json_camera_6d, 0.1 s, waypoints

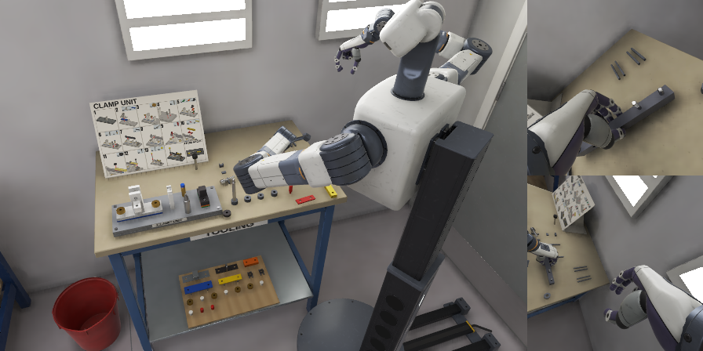R 321 -413 1507, -1 77 64, -85 -35 40, 36, tips 15 21 124, 24 72 125, 6 72 125, -10 40 66, -22 39 59. L 54 -49 1626, -1 78 63, 32 59 -74, 14, tips 17 -30 125, 28 -59 125, 3 -59 125, -12 -59 122, -27 -58 110. Base. Camera 1015, 2 -77 -63
{"right": {"position": [0.321, -0.413, 1.507], "rotation": [-0.534, 0.534, -0.655, -0.846, -0.348, 0.405], "gripper": 0.036, "thumb": [0.015, 0.021, 0.124], "index": [0.024, 0.072, 0.125], "middle": [0.006, 0.072, 0.125], "ring": [-0.010, 0.040, 0.066], "little": [-0.022, 0.039, 0.059]}, "left": {"position": [0.054, -0.049, 1.626], "rotation": [0.948, -0.193, 0.254, 0.319, 0.595, -0.738], "gripper": 0.014, "thumb": [0.017, -0.030, 0.125], "index": [0.028, -0.059, 0.125], "middle": [0.003, -0.059, 0.125], "ring": [-0.012, -0.059, 0.122], "little": [-0.027, -0.058, 0.110]}, "base": [0.000, 0.000, 0.000]}

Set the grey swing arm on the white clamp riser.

{"right": {"position": [0.322, -0.413, 1.506], "rotation": [-0.534, 0.535, -0.655, -0.846, -0.349, 0.404], "gripper": 0.036, "thumb": [0.015, 0.021, 0.124], "index": [0.024, 0.072, 0.125], "middle": [0.007, 0.072, 0.125], "ring": [-0.010, 0.040, 0.065], "little": [-0.021, 0.039, 0.059]}, "left": {"position": [0.054, -0.061, 1.616], "rotation": [0.950, -0.190, 0.247, 0.311, 0.599, -0.737], "gripper": 0.000, "thumb": [0.019, -0.066, 0.109], "index": [0.020, -0.042, 0.118], "middle": [0.004, -0.051, 0.122], "ring": [-0.012, -0.055, 0.120], "little": [-0.027, -0.056, 0.109]}, "base": [0.000, 0.000, 0.000]}
